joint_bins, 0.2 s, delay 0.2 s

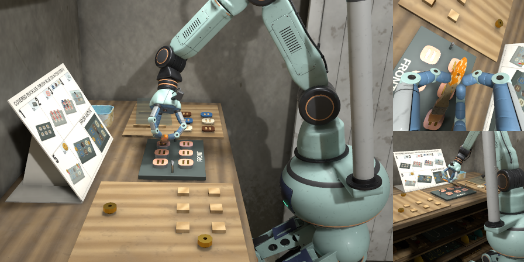R joints 11 14 112 47 56 -41, 432 57 86, 8 56 -82, 100 -6 6, 17, tips 0 -23 132, 14 8 130, -6 8 129. Torso joints 150. Base. Camera 361 1170 539, -3 -93 -36, -100 2 3

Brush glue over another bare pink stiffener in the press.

129 116 149 132 122 119 3 128 128 128 128 128 128 128 128 128 128 128 128 128
